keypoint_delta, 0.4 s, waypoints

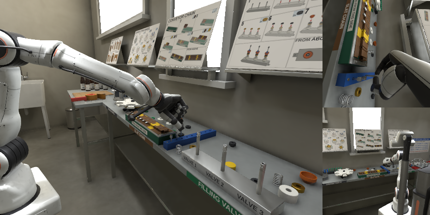R 104 281 733, 68 73 1, 9 -10 99, 0, tips 24 52 154, 26 80 156, 9 63 90, -14 59 81, -31 59 72. Base. Camera 364, 0 25 97, 100 -1 0

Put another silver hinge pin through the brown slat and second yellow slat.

R499465530467520471477520469t501507497i501494496m500501499r500502498l501500500 B500500500
